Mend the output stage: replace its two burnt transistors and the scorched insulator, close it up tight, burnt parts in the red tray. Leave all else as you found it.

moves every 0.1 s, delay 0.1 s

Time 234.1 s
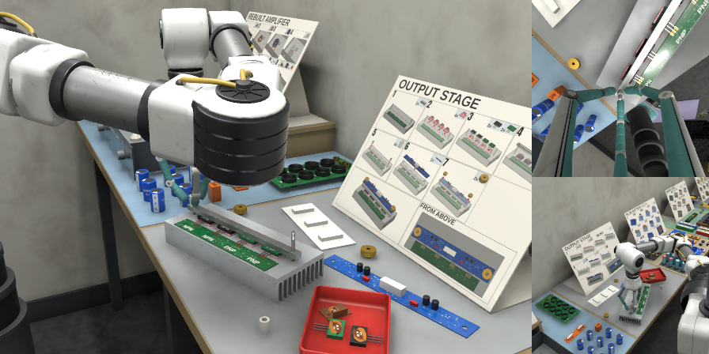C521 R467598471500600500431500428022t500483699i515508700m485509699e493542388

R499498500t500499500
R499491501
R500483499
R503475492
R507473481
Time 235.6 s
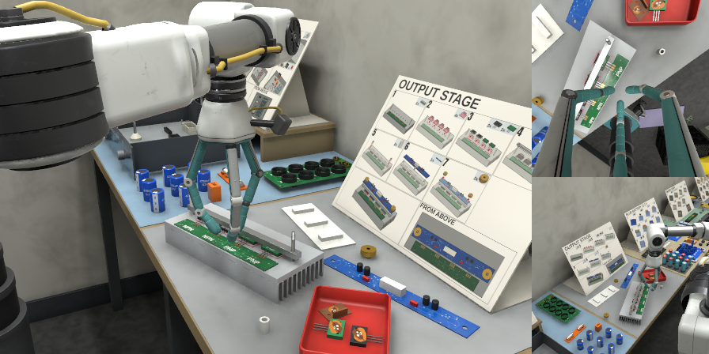C521 R488595424500600500431500428024t500481699i516509700m484509699e452520343

R524524445
R523525447
R520525453
R516522462
R509514477
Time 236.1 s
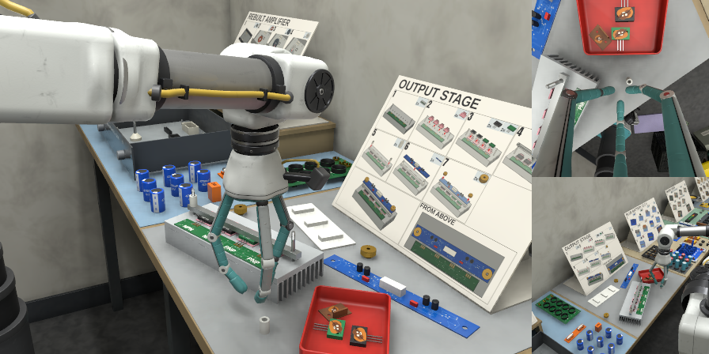C521 R498605404500600501431500428024t500481699i516509700m484509699e440515338

R504506490
hold
hold
hold
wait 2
R499503500
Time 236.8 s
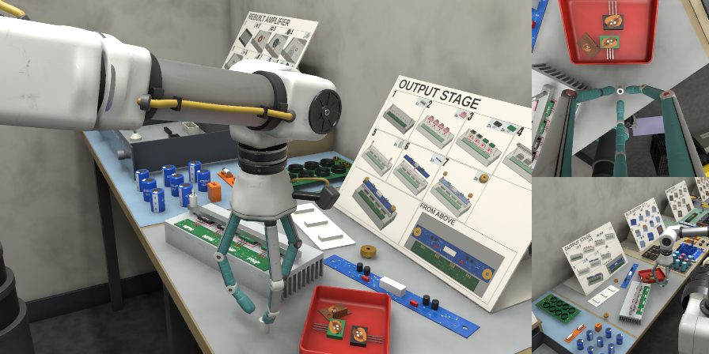C521 R500608400500600500431500428024t500481699i516509700m484509699e439513338

R499508500500500501500
R499511500
R499511501e505507501
R498509501e502505500
R498506501
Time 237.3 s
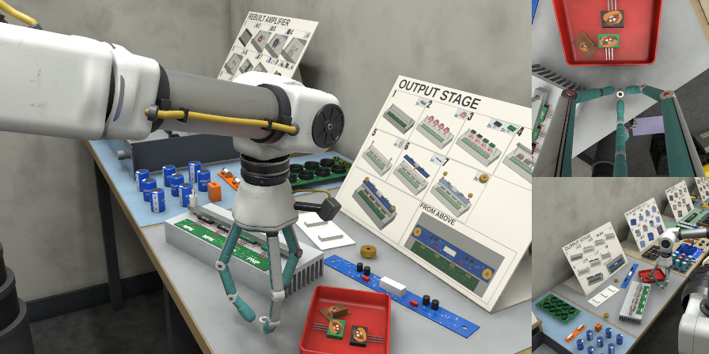C521 R500612400499600500431500428024t500481699i516509700m484509699e440515338

R498503500
hold
hold
Rt500502500i497498500m502499500
Rt500505500i495497500m504498500
Rm504498500
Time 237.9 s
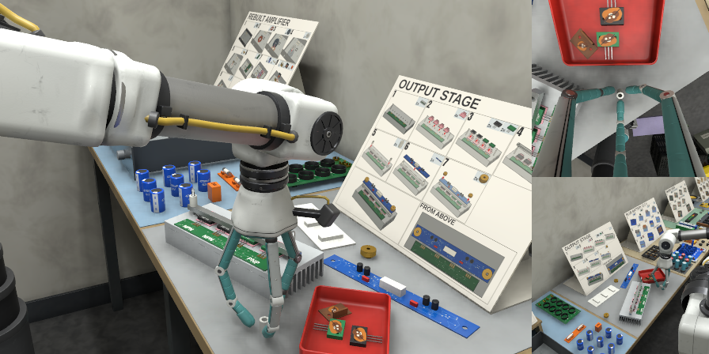C521 R500613400499600500431500428021t500482699i514508700m485509699e440515338

Rt500505500i495497500m504497500
Rt500505500i495497500m504497500
Ri495497500m504497500
Rt500501499i497498498m502499499
Rt500505498i492495496m507496497
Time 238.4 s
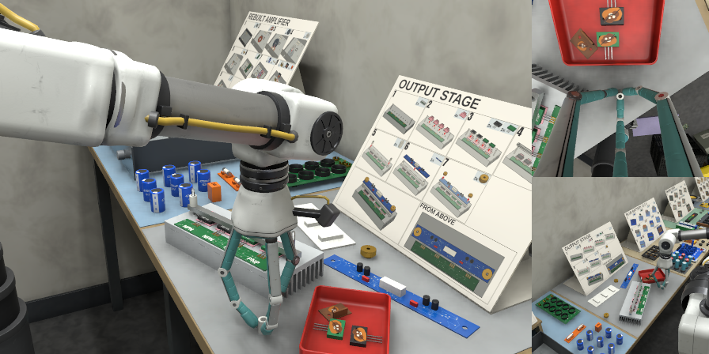C521 R500613400499600500431500428011t500488700i510505701m489506700e440515338

Ri492496496
hold
R499498501
R499494501
R499489500
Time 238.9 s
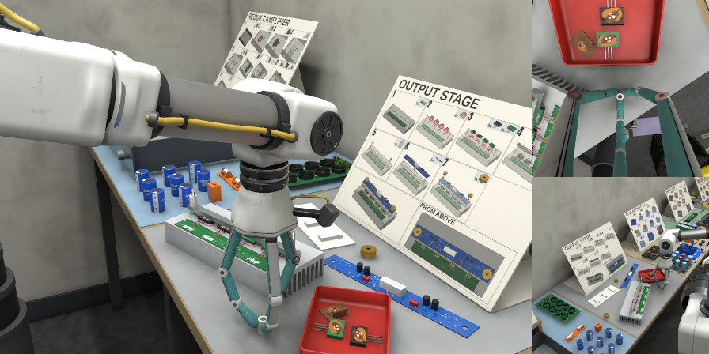C521 R500613400499600500431500428009t500488699i509505699m489506699e440515338

R499485500
R499483500
R499487501
hold
hold
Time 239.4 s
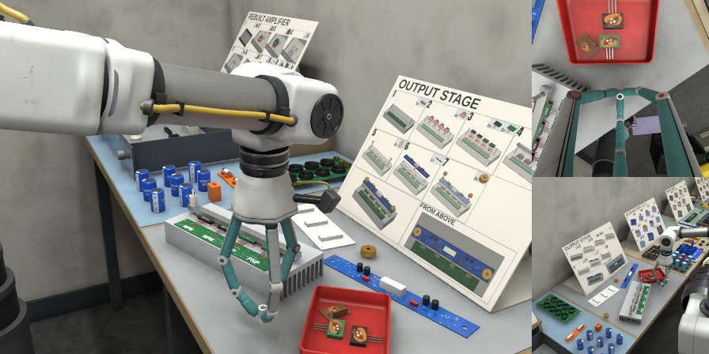C521 R500608400499600500431500428009t500488699i509505699m489506699e439514338

hold
R500489505
R503478511
R506466520
R509460527
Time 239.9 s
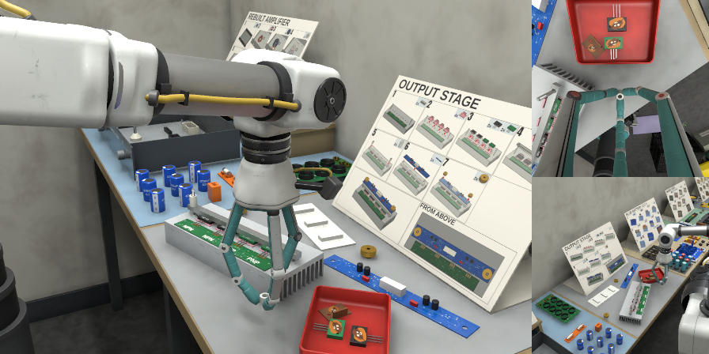C521 R501603402499600500431500428009t500488699i509505699m489506699e440514338

R511459534499500499500
R514462539
R516469544
R517478546
R514491541i494496498m507496497
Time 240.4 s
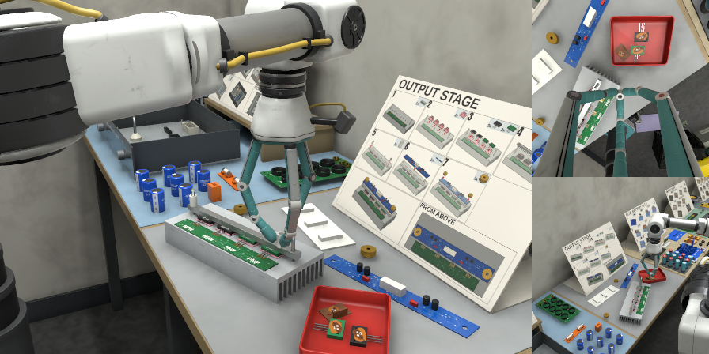C521 R508587420500600499431500428009t500488699i509505699m489506699e458522346

R510500532
R505503518
hold
R499500502
hold
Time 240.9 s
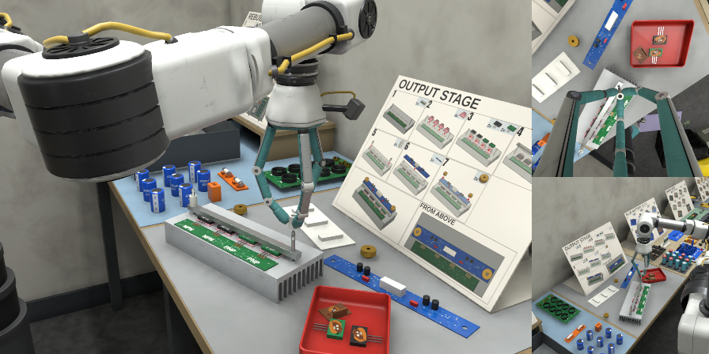C521 R511588428500600499431500428009t500488699i509504700m490506699e466526352

hold
hold
Ri492497497
hold
hold
R499499501501500500500
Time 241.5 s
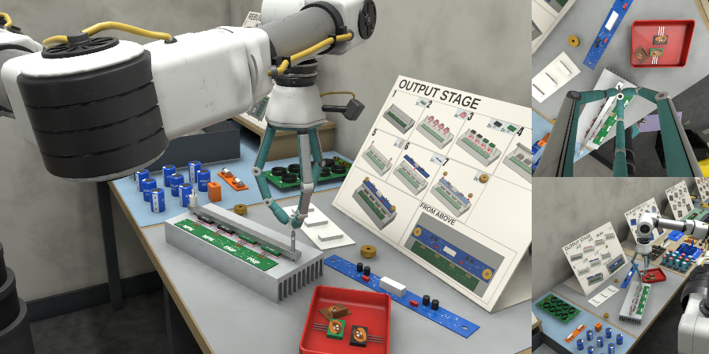C521 R511588428500600499431500428009t500488699i509505700m490506699e466526352

R499500502
R499503501
R499505501
R499506500
R499506501
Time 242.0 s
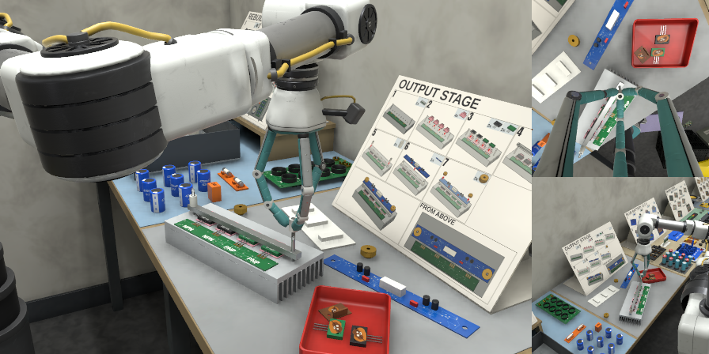C521 R511590428500600500431500428009t500488699i509505700m490506699e466526352

R499512501
R498517501
R498519500
R498515500
R499509500
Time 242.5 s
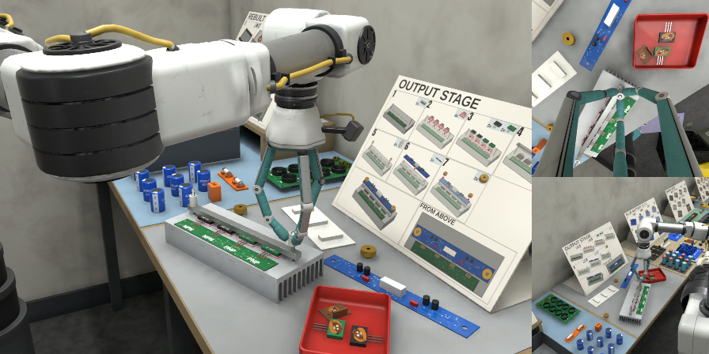C521 R511596428500600500431500428009t500488699i509505700m490506699e466526352

hold
hold
hold
Rt500504498i495497498m505498498
Rt500501500i498499500m502499500
Rt500499500i501500500m499500500
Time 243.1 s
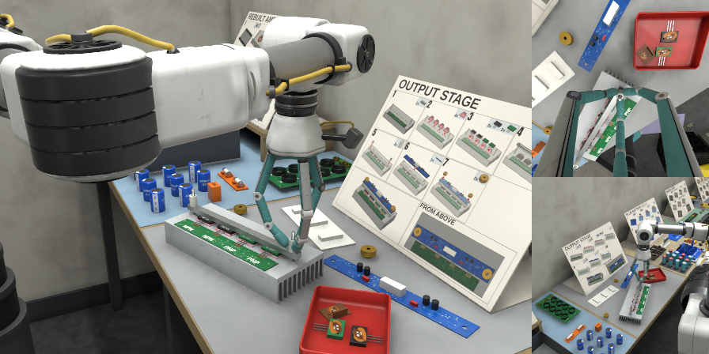C521 R511598428500600500431500428010t500488699i509505700m490506699e465526352

Rt500498500i501501500m499500500
Rt500498500i502501500m498501500
Rt500498500i502501500m498501500
Rt500495500i506503500m496503500
Ri505503500m497502500
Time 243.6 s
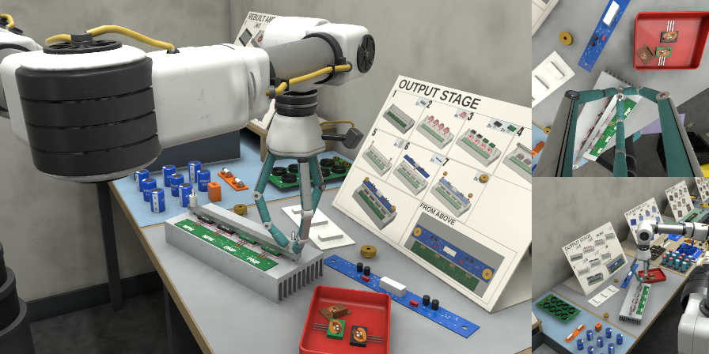C521 R511598428500600500431500428016t500485699i512506700m487507699e465526352

hold
Rm499501500
R498497500
R498490501
R500481500
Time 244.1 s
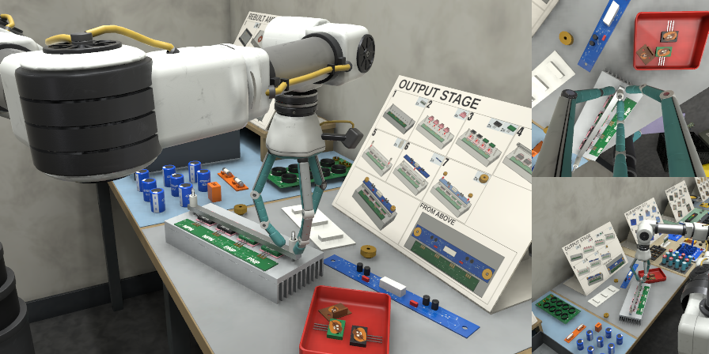C521 R511597428500600500431500428024t500481699i516509700m484510699e465526352

R505471500
R515466498500501500500t500497500i502502499m497501500
R532476496t500496500i503502499
R548493493500502500500i503502500m497501500
R557512492500503500500
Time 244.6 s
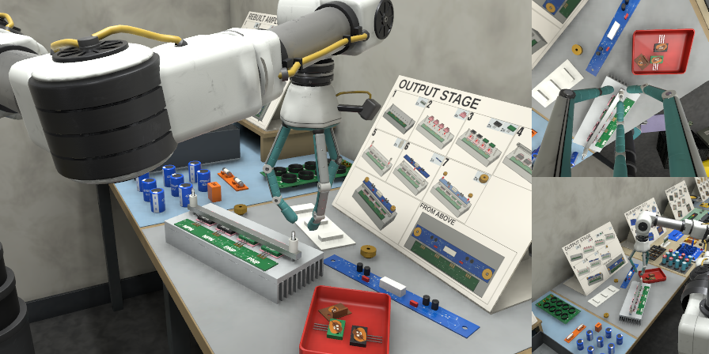C521 R518587428500600501430500428030t500478699i518511699m481511699e468527353

R557524491
R553534492499503499500e519512519
R547540493499503499500
R538540495
R528536495500502498500
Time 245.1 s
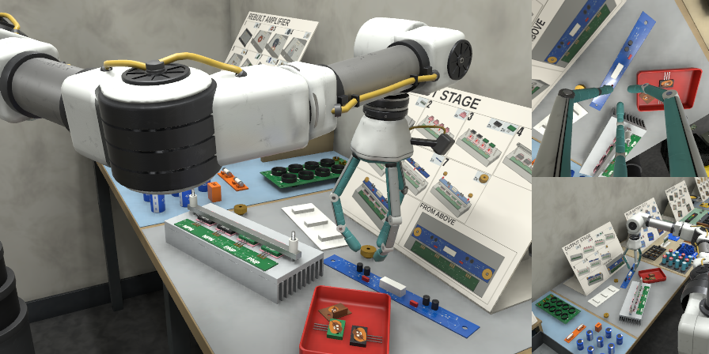C521 R544602424498600500427499432032t500477699i520511700m481511699e478534364

R516523497
hold
R501501500
hold
hold
hold
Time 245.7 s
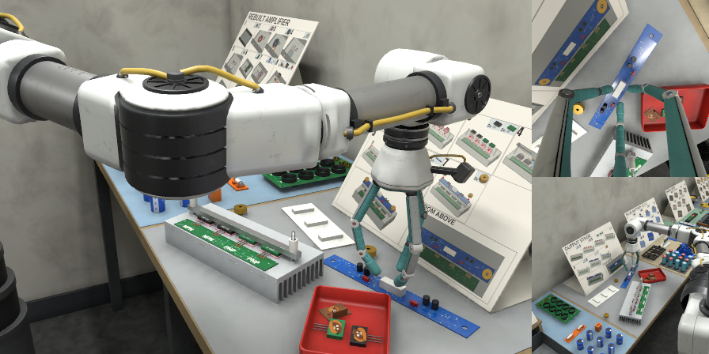C521 R548608423500600501426500433032t500477699i520511700m481511699e479535365

hold
R498504501
R499509501499500500500
R499512501
R499511500
R498509500
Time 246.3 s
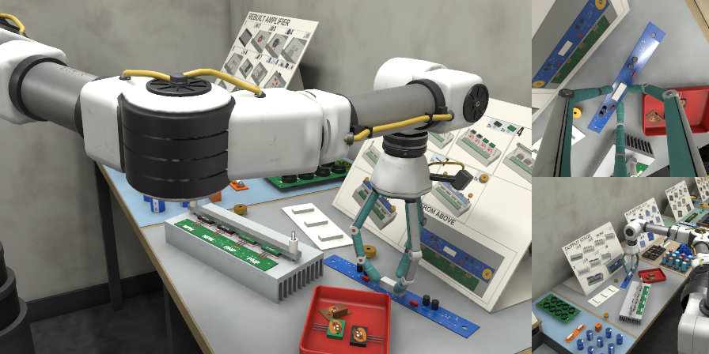C521 R548612423500600500426500433032t500477699i520511700m481511699e480536366

R498506500
hold
R499501501
hold
Rt500505500i495497500m504498500
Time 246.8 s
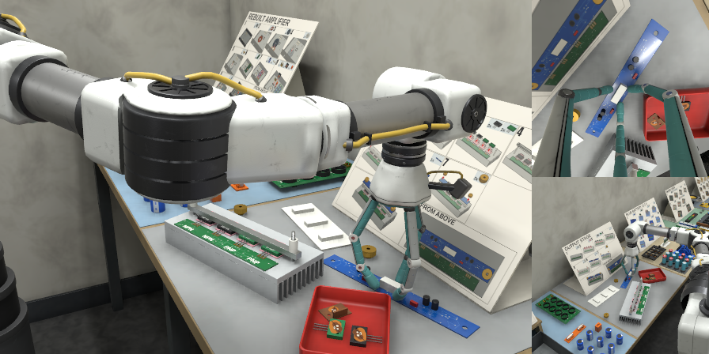C521 R548614423500600500426500433032t500477699i520511700m481511699e479537366

Rt500510500
Rt500504500m504498500
Rt500504500i495497500m504498500
Rt500499500m504497500
Rt500501499i498499499m502499499
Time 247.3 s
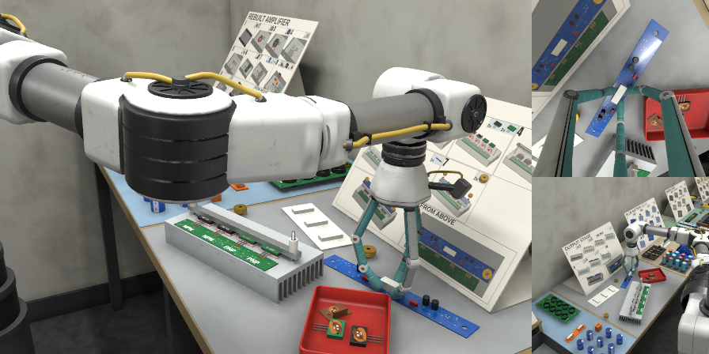C521 R548614423500600500426500433019t500484700i514508700m486508700e480537366

Rt500506498i494496497m506496497
Rt500510496i489493495m510494495
Rt500511497i488492495m511493496
Rt500511497i491492497m508493497
R498495500t500511497i496492498m504493498
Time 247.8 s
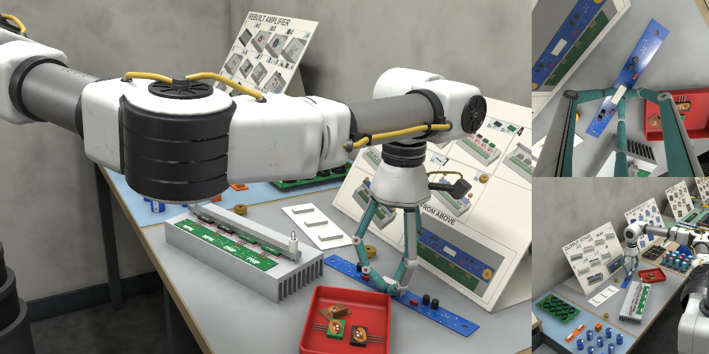C521 R548614424500600500426500433010t500485699i506507697m494507697e480537366

R498491500i498492498m502492498
R499486500
R499483500
R499484500i499491498m502492498
hold
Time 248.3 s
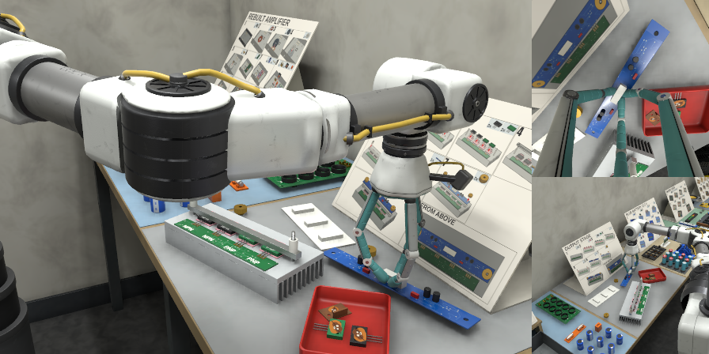C521 R548610423500600500426500433010t500484699i506506697m493506697e479536366

Rm501492498
Rt500511497i494494497m506494498
hold
hold
R488488505
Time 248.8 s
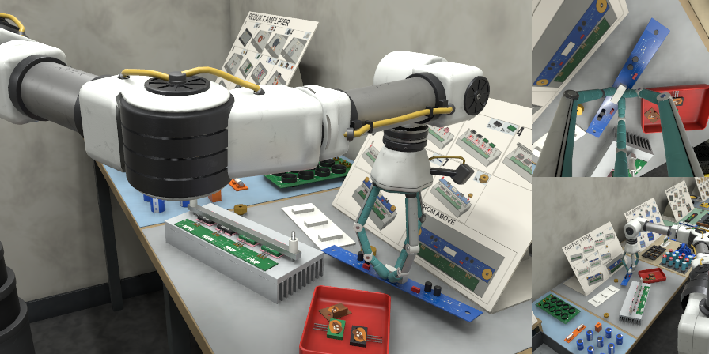C521 R548609423500600500426500433009t500485699i506507697m494507697e479536366

R477478509
R464467515501499499500
R455462519
R448463521501498499500
R445465523501498499500
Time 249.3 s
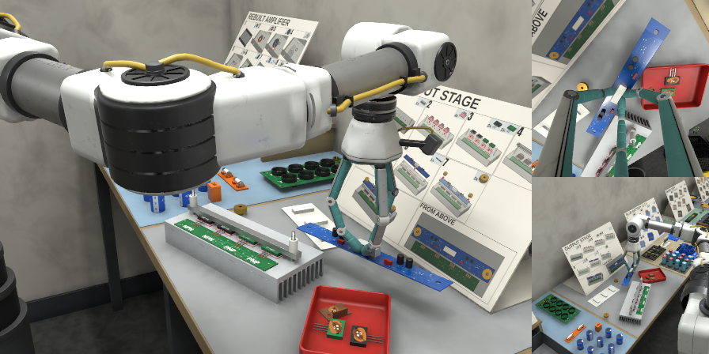C521 R536598429501600501427501432009t500485699i506507697m494507697e476533362

R442470524502498499500
R441475525502498499500
R439480525502498499500
R438485526501497500500
R438489526501498500500
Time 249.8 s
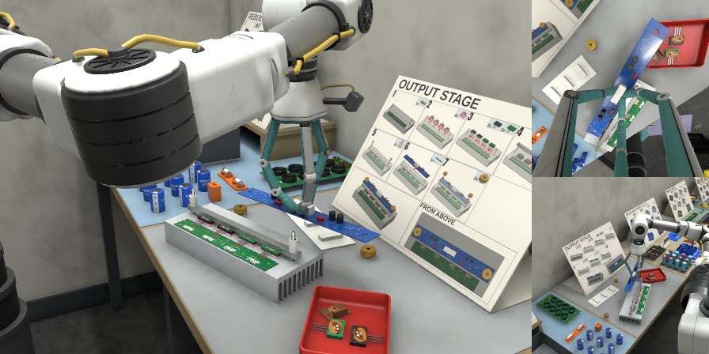C521 R508586440505600503429505429009t500485699i506507697m494507697e472529357

R439495526501498500500
R449504522
R461511516501499500500
R477511510
hold
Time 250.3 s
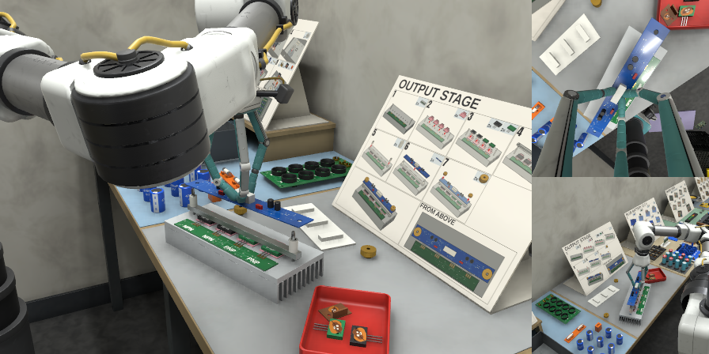C521 R489588448506600504431507428009t500485699i506507697m494507697e474530359

hold
hold
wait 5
R499499500
R499500500501500501500
R499502500502500501500
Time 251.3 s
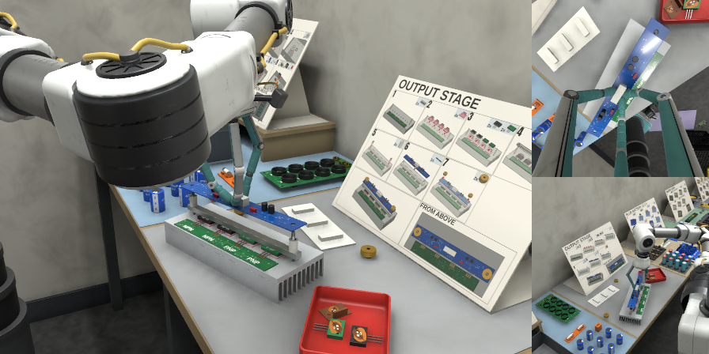C521 R488589449505600504431507428009t500485699i506507697m494507697e474530359

R499503500
R499505500
R499505501
R499506501
R498505500
